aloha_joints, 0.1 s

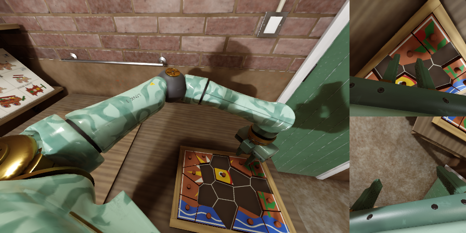R joints 102 78 -73 122 -128 131 -158, 402 -365 999, 1 1 -100, 42 91 1, 110. L joints 104 5 -102 79 123 -93 -107, 517 -25 867, 0 -1 -100, -47 -88 1, 31. Torso joints 245. Base. Head 37 42. Camera 174 50 1286, 59 45 -67, 60 -80 0
[1.821, 0.089, -1.782, 1.382, 2.141, -1.630, -1.863, 0.29, 1.783, 1.369, -1.273, 2.136, -2.237, 2.285, -2.754, 1.00, 0.245, 0.000, 0.000, 0.000, 0.644, 0.731]

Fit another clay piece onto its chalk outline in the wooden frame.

[1.885, 0.209, -1.782, 1.529, 2.179, -1.646, -1.768, 0.29, 1.783, 1.368, -1.273, 2.136, -2.238, 2.286, -2.753, 1.00, 0.245, 0.000, 0.000, 0.000, 0.644, 0.731]
